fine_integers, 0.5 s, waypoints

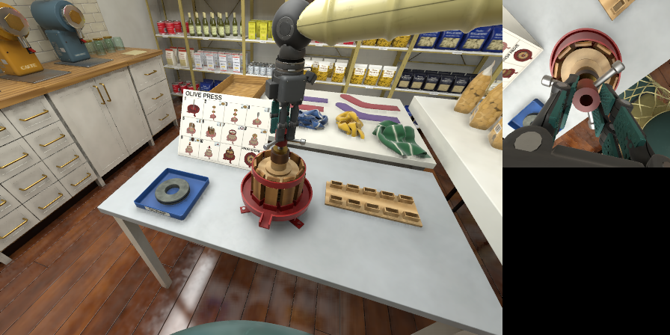R 632 24 1072, -1 0 -100, -90 -43 1, 33. Head 11 40. Camera 134 15 1352, 75 14 -64, 19 -98 0
63176,2373,107163,26543,-16768,-127,3268,1863,6979

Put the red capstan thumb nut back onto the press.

63122,2434,107504,18058,-25572,-92,148,1889,6963
